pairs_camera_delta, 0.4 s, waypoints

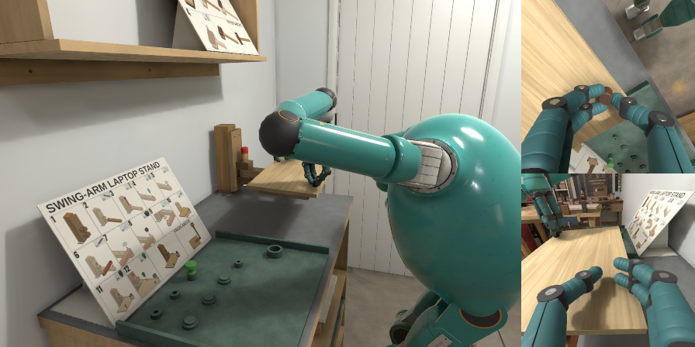R 83 -62 1255, -32 51 -80, -94 -7 33, 14, tips 0 -16 145, 12 15 146, -12 15 147. L 166 19 1010, -3 94 34, 49 31 -82, 4, tips 0 11 144, 12 -12 146, -12 -8 145. Base. Camera 510, -3 -96 -29

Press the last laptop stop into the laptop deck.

R: position x=-1 y=-2 z=-1 rotation rx=+0.5 ry=+0.5 rz=-0.3 grip=-1 thumb thumb_x=+0 thumb_y=+1 thumb_z=+0 index index_x=+0 index_y=+1 index_z=+0 middle middle_x=+0 middle_y=+0 middle_z=+0 | L: position x=-1 y=-6 z=-1 rotation rx=-0.3 ry=+0.1 rz=-0.1 grip=+5 thumb thumb_x=+0 thumb_y=+3 thumb_z=+0 index index_x=+0 index_y=-3 index_z=+0 middle middle_x=+0 middle_y=-3 middle_z=+0 | base forward=-1 left=+0 turn_left=+0.0
